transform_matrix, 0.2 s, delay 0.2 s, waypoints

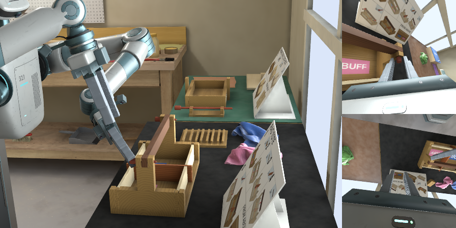R 560 -497 1206, 31 1 -95, 1 100 1, 34. L 547 -278 998, 62 -61 -50, -2 -64 76, 34. Base. Camera 865 -1544 1559, -14 94 -31, 99 14 -3
right matrix: -0.952 0.007 0.307 0.560 0.009 1.000 0.005 -0.497 -0.307 0.007 -0.952 1.206; gripper: 0.034
left matrix: 0.787 -0.021 0.617 0.547 0.461 -0.645 -0.610 -0.278 0.410 0.764 -0.498 0.998; gripper: 0.034
base: 0.000 0.000 0.000

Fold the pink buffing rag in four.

right matrix: -0.952 0.007 0.307 0.560 0.009 1.000 0.005 -0.497 -0.307 0.008 -0.952 1.206
left matrix: 0.777 -0.019 0.629 0.518 0.473 -0.642 -0.603 -0.267 0.415 0.766 -0.490 1.074; gripper: 0.033
base: 0.000 0.000 -0.001
